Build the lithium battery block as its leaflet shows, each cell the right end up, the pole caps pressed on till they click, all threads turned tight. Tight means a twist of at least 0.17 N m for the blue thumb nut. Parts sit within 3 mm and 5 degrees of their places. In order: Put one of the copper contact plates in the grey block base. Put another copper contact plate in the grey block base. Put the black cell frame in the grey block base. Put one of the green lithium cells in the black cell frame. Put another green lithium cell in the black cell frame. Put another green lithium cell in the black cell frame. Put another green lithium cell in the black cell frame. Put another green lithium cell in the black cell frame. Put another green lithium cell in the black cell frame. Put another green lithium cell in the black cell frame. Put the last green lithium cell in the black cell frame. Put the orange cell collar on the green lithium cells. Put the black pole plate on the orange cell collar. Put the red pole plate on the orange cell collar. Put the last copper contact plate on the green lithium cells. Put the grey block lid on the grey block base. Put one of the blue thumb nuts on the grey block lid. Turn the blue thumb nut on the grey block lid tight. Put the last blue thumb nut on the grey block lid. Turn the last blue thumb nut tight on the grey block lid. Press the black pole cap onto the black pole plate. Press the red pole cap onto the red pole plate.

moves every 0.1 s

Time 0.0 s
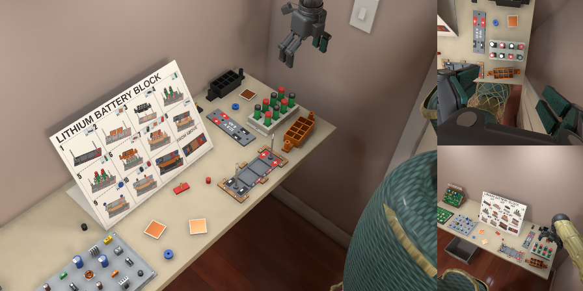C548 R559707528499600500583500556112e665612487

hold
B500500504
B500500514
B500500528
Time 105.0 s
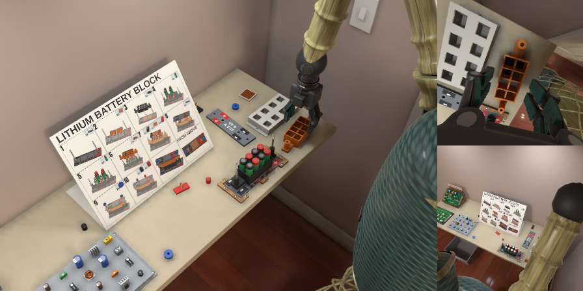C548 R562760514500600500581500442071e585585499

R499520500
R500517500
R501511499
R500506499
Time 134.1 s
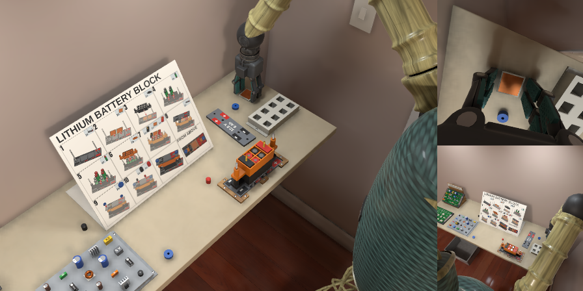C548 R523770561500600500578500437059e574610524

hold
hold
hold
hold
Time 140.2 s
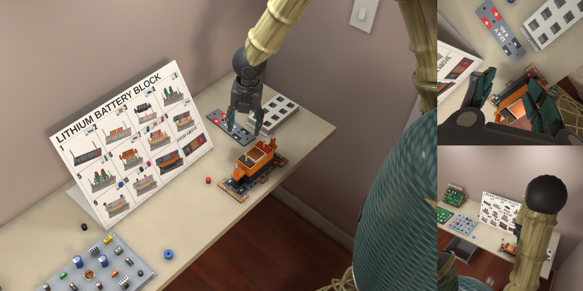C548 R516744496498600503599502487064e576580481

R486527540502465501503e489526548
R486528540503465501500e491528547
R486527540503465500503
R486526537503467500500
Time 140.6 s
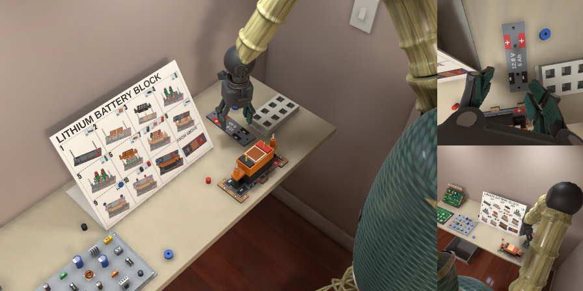C548 R510755513496600504592502539071e573593502

R488523534503470500500
R490518526503476500500
R493513518502483501500
R495508510502490501500
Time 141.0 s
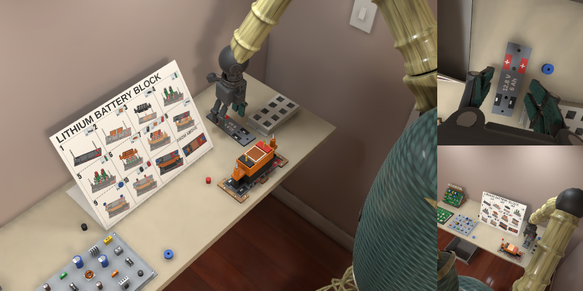C548 R506763524494600506575500566071e572602515

R498504505501495500500
hold
hold
R500500499
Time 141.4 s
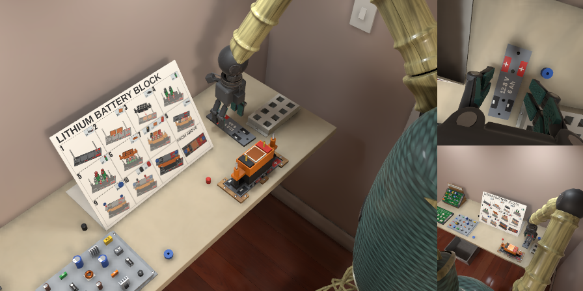C548 R505763525494600506574500568071e572604516

hold
hold
hold
R500507500e496505502
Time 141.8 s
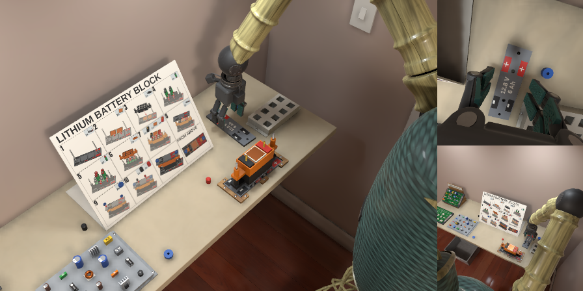C548 R505764525494600506574500568071e572604516

R499514500e491508501
R499515500e489508500
R500512500e491506500
R501507499e494504500
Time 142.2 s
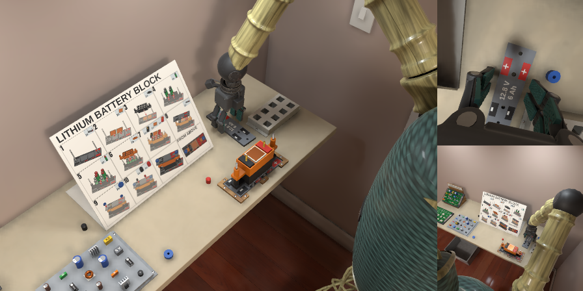C548 R505769525494600506574500568071e568607517

R501504499e496502499
Re498500499
R500501500500500500473
hold
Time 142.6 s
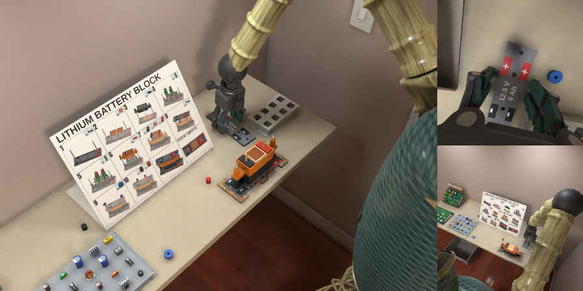C548 R505770525494600506574500568063e566608516

hold
hold
R500498499
R500489499500501500500
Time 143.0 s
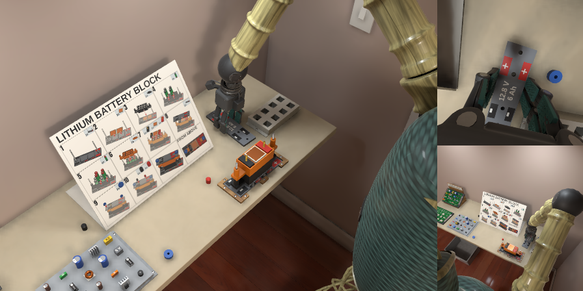C548 R505770525494600506574500568054e567607516

R501477497500503500500e515486497
R503465490500510500500e520477489
R505459482499518500500
R508460473499528500500
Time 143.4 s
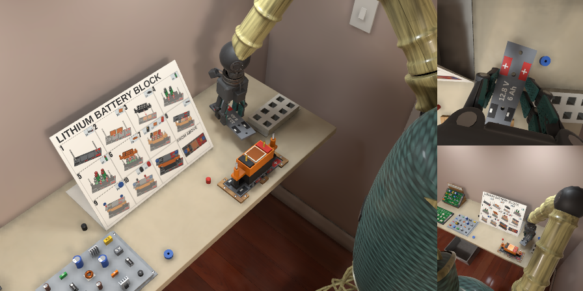C548 R507755520495600506586501551054e574598511

R511465466499535499500
R512468463499539499500e502469449
R512470462499540499500
R513471463499540499500
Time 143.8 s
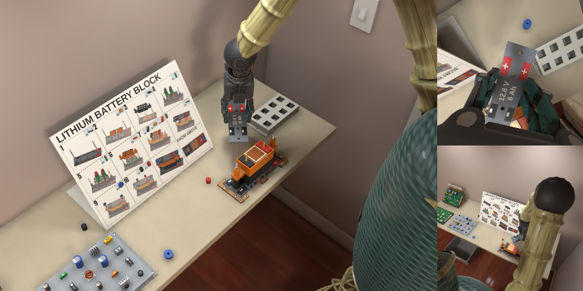C548 R513741504499600507600501496054e576584489

R513471463499540499500
R511474465500537499500e508480449
R510479469500533499500e506485454
R509491472500530499500e499491459
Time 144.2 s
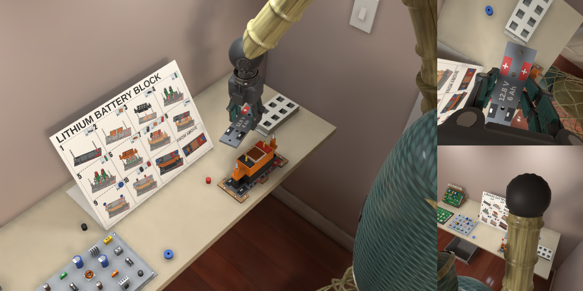C548 R517732491503600507587500451054e579575466

R508503476501526499500e491498466
R505513484501517500500e485504480
R501517493500508500500e484507495
R501514498
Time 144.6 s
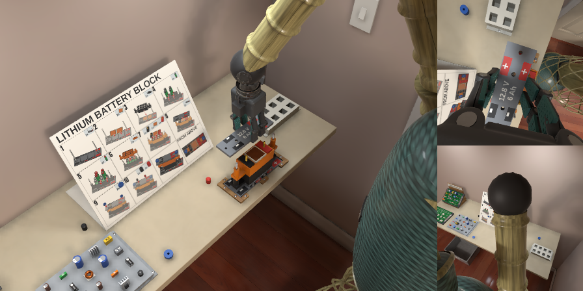C548 R519736484506600506571501430054e573576456

R501509500
hold
hold
hold
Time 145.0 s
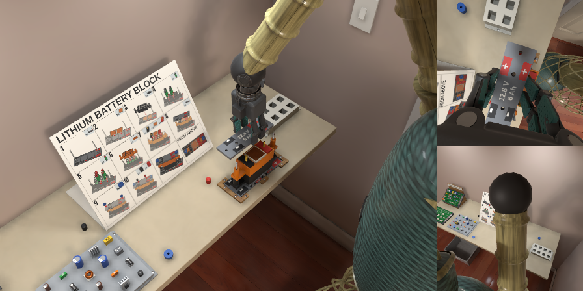C548 R520738484506600506571500430054e572577457

hold
hold
hold
R507501493
R514502488
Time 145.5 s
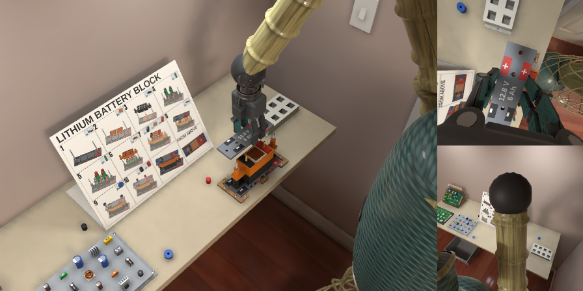C548 R521739483506600506571500430054e572577456

R517501486
R516501487
R511504491499500500500
R505507496
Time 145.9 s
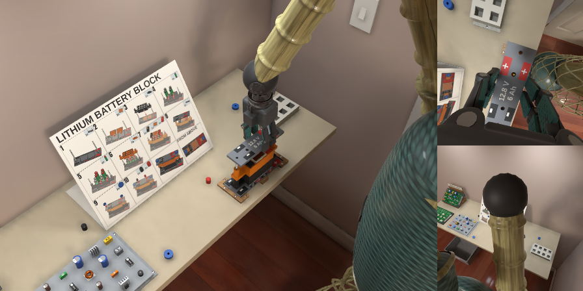C548 R527740478505600506571501430054e574575453

R501507499
R500507499
R500506499
R500507499
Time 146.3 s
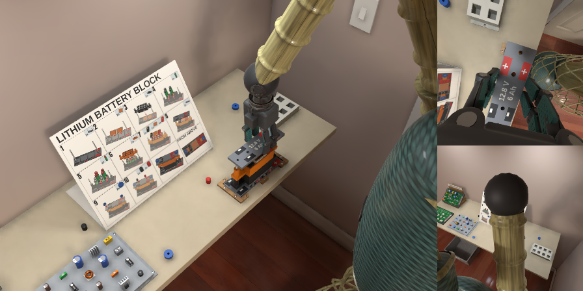C548 R527741478505600506571500430054e572576453

hold
R500508499
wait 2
R500500499
R500494500
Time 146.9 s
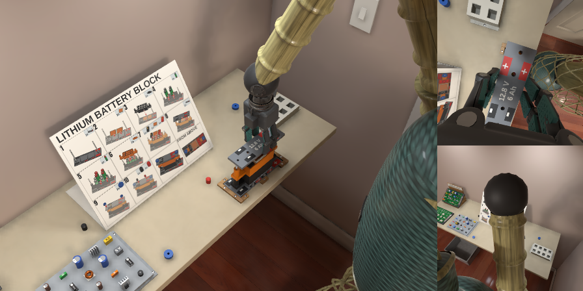C548 R527741478506600505571500430054e573576453

R497491502
R495491505
R492495509
R488499511e496503509
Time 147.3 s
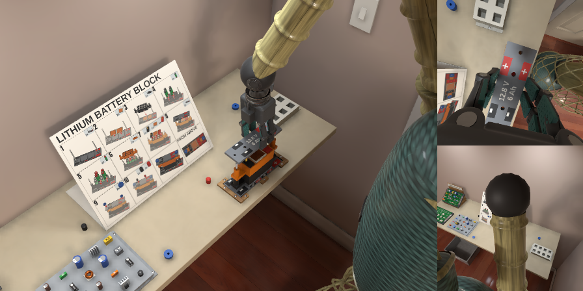C548 R525738481506600505571500430054e574575454

R488500511e494504509
R489499511e495504507
R493499508e496503505
R495500504e498502503
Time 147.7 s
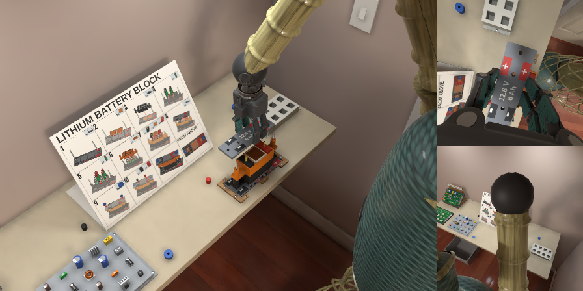C548 R521738485506600505571500430054e572577457

Re499501501
hold
R500499500
hold
hold
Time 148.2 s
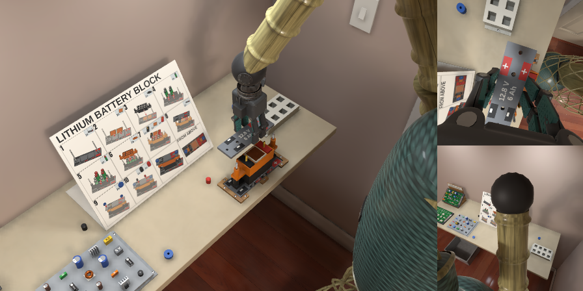C548 R520738485506600505571500430054e572577458

hold
R507500492
R514501486
R516502483
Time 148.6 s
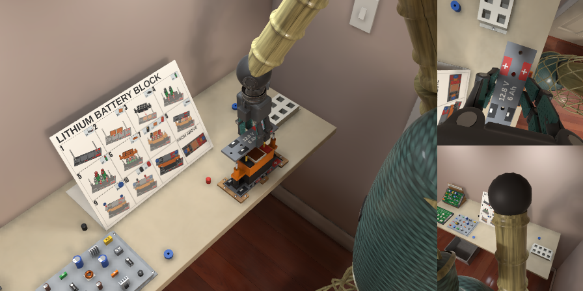C548 R523739482505600505571500430054e573576456

R514502485500499499500
R509504491
R505506495
R502507498
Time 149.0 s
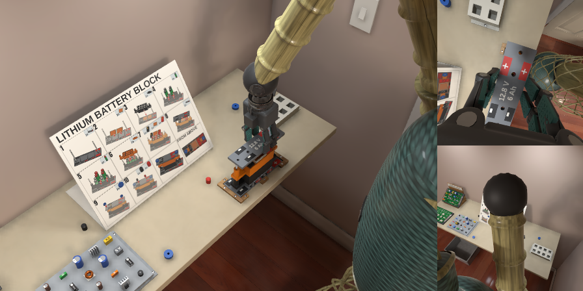C548 R527741478506600506572500430054e573576453

R500507499
R500506500
R500507500
hold
hold
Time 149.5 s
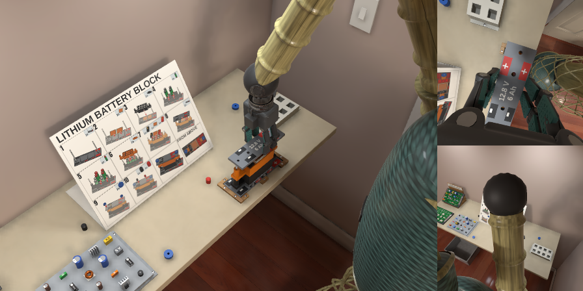C548 R528741478506600506572500430054e572576453

hold
R500500500
R499493500e507497500
R497490502e507496501
R495491505e504497502
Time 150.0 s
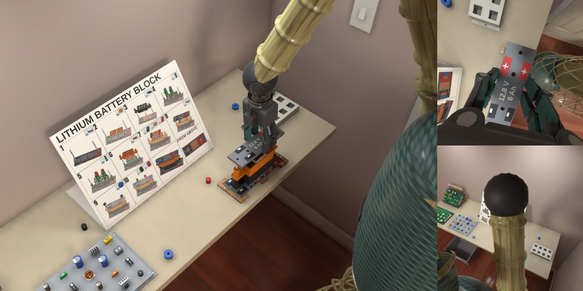C548 R527739478506600505572499430054e574575453

R491496508e499501505
R489499511e496503507
R489500512e494504507
R489500511e494504507
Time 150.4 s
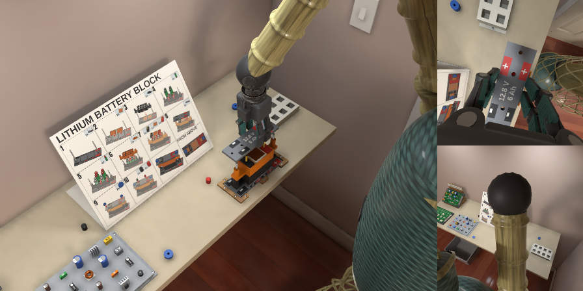C548 R523738482506600505572499430054e573576456

R492500507e496503504
R495499504e498502502
R498499501e499500501
Re500500501
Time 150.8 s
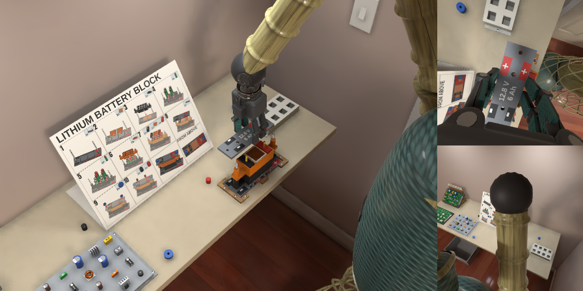C548 R520738484506600505572499430054e572577457

R500500500
hold
hold
hold
R507500493
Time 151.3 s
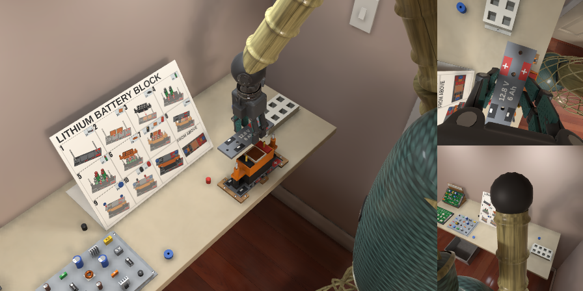C548 R520739484506600505572499430054e572577457

R514501487
R516502485
R514502487
R509504492
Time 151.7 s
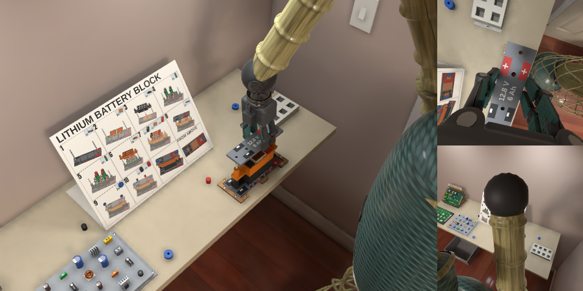C548 R527740479506600506572500430054e574575453

R505506496
R502507498
R501506499
R500505499
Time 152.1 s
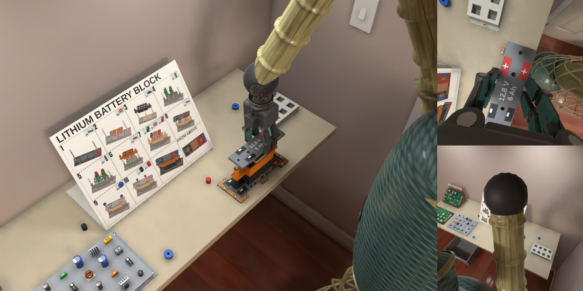C548 R528741478506600506572500430054e572576453

R500507500
hold
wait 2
R500500499
R499493500e507497499
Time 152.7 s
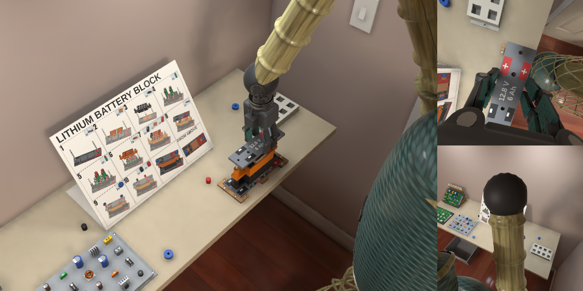C548 R528741478506600506572500430054e572576453

R497490502e508496501
R495491505e505498503
R491496509e499501505
R489499511e495503507
